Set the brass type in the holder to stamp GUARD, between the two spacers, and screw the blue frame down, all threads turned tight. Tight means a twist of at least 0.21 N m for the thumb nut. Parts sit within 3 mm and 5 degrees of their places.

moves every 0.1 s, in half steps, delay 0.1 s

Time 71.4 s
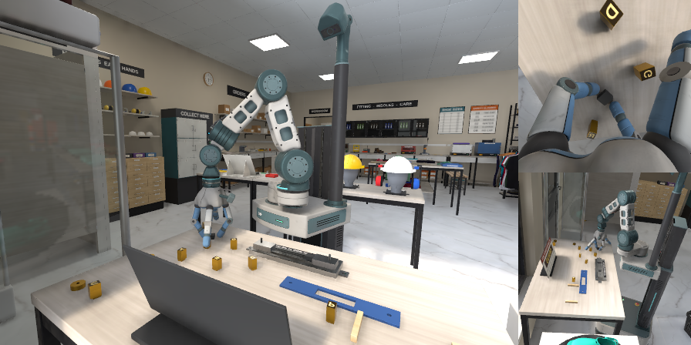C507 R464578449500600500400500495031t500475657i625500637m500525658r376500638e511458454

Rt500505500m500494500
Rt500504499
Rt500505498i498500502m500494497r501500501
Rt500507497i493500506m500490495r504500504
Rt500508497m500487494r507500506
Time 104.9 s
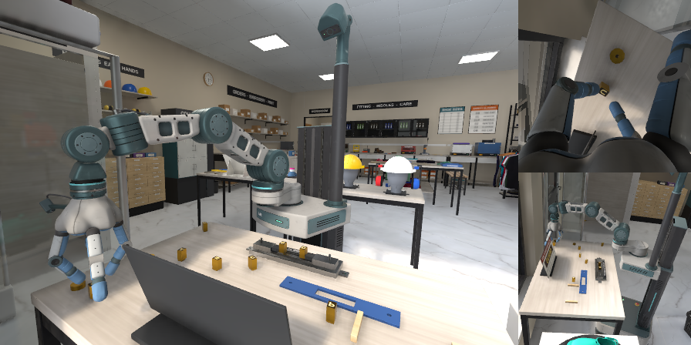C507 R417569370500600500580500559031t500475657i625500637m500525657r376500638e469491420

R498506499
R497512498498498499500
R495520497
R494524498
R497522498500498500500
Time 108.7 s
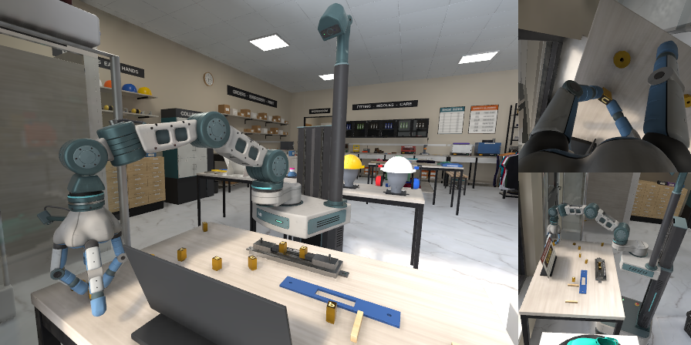C507 R417574370500600500579500561016t500483656i611500649m500518656r384500644e467494419

R504446508500512500500r495500496
R512430518500528500500i502500499r496500497
R531438546500550500500r497500497
R558460575500568500500i502500499
R584480579500578500500
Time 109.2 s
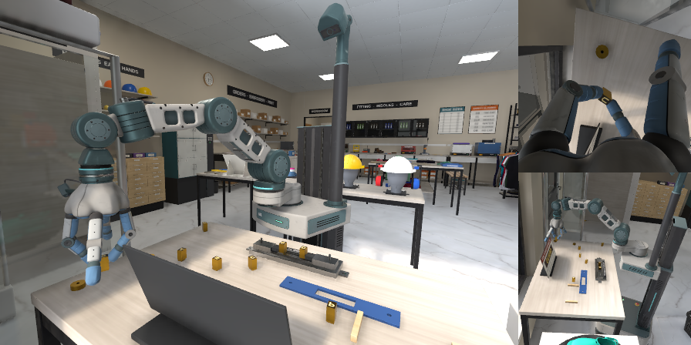C507 R421561376500600499593500538016t500483656i613500647m500518656r378500640e471484423

R603492565501582498500
R613500548502582497500
R617500538501582498500
R621500533501582498500
R622500535501582498500
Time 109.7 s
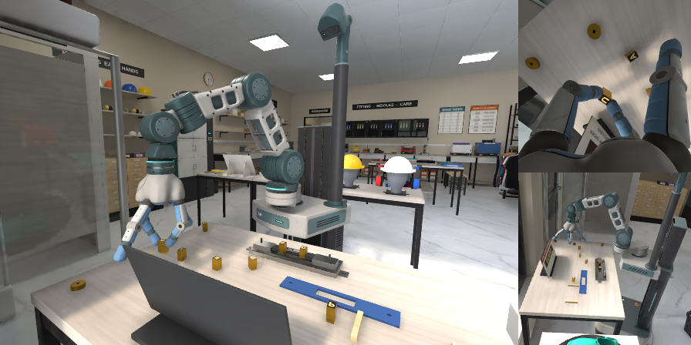C507 R448560391499600499594500465016t500483656i614500647m500518656r378500639e496465434

R621500533502580497500
R619500532502580497500
R619500532501582498500
R619500532501582498500
R621498533501582498500
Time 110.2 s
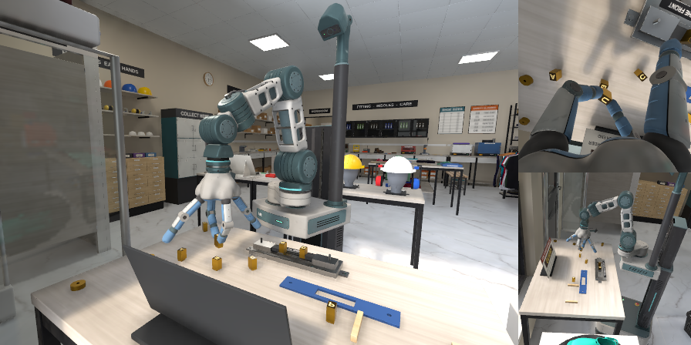C507 R480560400499600499545499411016t500483656i614500647m500518656r378500639e521458444

R619498532501582498500
R619500532501582498500
R617500531500582497500
R604504529500580497500e571496542
R586508524501576498500e554498531
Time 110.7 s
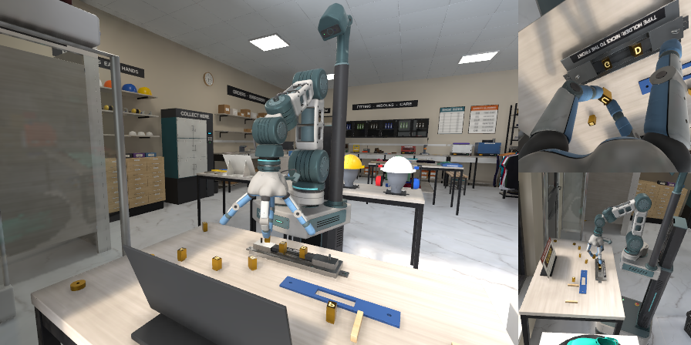C507 R511560408499600499473499404016t500483656i614500647m500518656r378500639e544455457

R559512517501560498500e535500517
R535512510501540498500e520502507
R515506503500520497500
hold
hold
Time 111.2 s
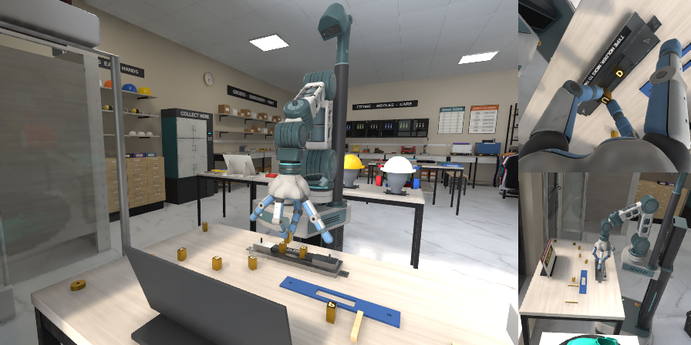C507 R523562411500600500437500422016t500483656i614500647m500518656r378500639e553455462

hold
hold
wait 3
R503504502
R505508503
R505512503
